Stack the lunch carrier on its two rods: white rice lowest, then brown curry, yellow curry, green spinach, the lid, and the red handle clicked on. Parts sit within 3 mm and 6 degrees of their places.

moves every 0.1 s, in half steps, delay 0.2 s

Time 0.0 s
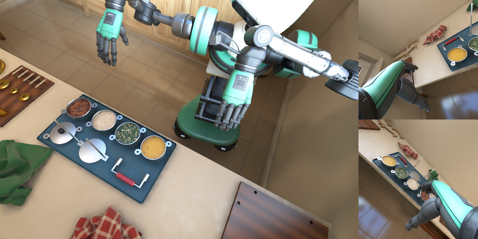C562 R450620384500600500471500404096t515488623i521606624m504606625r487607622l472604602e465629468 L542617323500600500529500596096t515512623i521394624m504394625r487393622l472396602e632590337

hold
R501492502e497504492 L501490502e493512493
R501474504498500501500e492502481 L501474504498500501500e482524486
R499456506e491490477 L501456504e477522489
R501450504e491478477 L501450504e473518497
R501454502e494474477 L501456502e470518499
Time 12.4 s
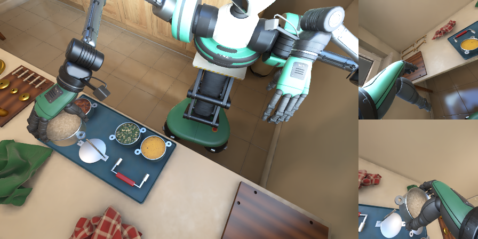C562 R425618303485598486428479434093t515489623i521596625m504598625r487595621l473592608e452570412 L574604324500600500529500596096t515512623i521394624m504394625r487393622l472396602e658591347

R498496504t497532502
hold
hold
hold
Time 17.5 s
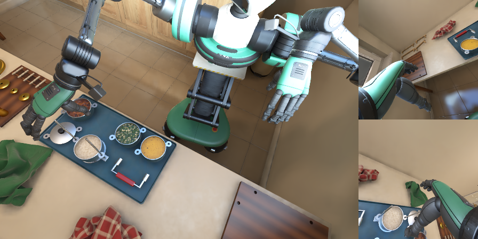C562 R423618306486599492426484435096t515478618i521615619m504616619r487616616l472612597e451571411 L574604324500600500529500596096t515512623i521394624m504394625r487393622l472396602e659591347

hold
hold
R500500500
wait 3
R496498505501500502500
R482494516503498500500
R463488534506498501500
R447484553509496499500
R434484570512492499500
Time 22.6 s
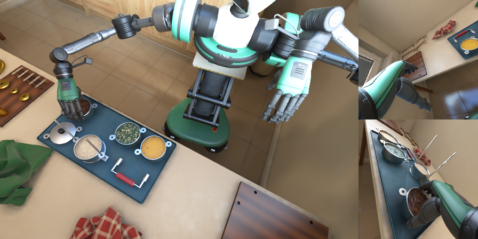C562 R405671350506598481529480407094t515493624i521602625m504602626r487600621l472597606e441635447 L574604324500600500529500596096t515512623i521394624m504394625r487393622l472396602e659591347

R502442499t501556498l500497501
R503420500500504500500
R501404502500512500500
R503398500500520500500
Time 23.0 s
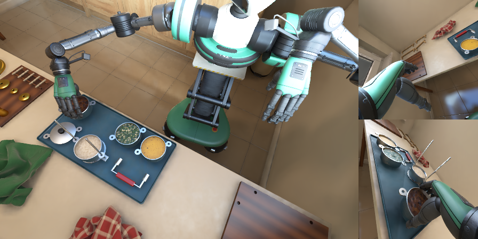C562 R405661349506598480528479406094t515492624i522600625m504601626r487599621l472594607e440631448 L573604324500600500529500596096t515512623i521394624m504394625r487393622l472396602e659591347

R503396500498524501500
R503394498498526501500
R509398489500528500500e491448504
R516402474500532500500e491432504
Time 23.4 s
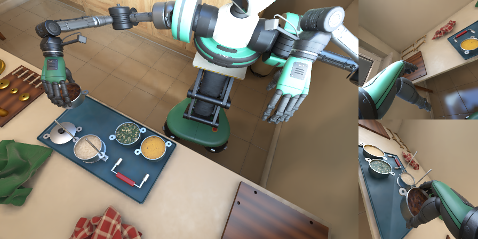C562 R405639349503598479512479403094t515492624i522600625m504601626r487599621l472593607e439625450 L573604324500600500529500596096t515512623i521394624m504394625r487393622l472396602e659591347

R526416454500534500500
R534432434500534500500
R540452419498532501500t500555498i498466500r501490501
R545472411498532501500
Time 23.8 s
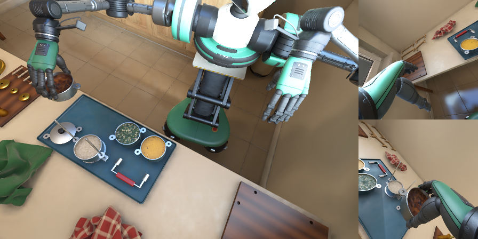C562 R409621340497598480488480403094t515492624i522600625m504601626r487599621l472593607e437604449 L573604324500600500529500596096t515512623i521394624m504394625r487393622l472396602e658591347

R547488407497530500500
R549496403497526500500
R545500406499524498500
R541500414500524500500
